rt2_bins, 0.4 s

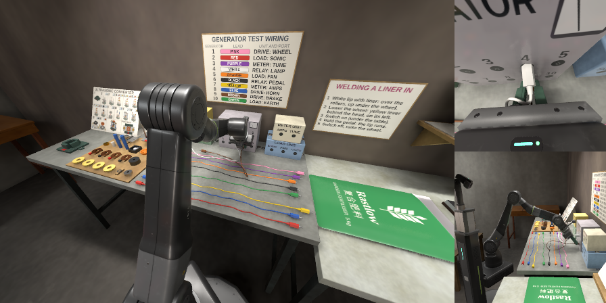R 362 -606 49, 31 -54 -78, -87 -50 0, 15. Base. Head -42 34. Camera -104 -62 500, 61 -55 -57, -67 -74 0

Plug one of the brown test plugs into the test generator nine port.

0 127 129 130 128 128 128 196 128 128 128 128 128
